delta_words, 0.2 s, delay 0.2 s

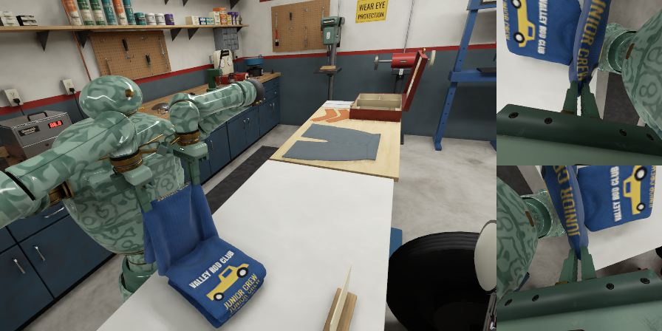R -300 366 536, 3 100 4, 75 1 -66, 8. L -195 367 658, -4 100 -5, -75 0 67, 8. Base. Camera 631, -4 45 89, 100 8 0

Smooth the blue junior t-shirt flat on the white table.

R left 1 open 1 L up 1 away 1 open 1 B518500500
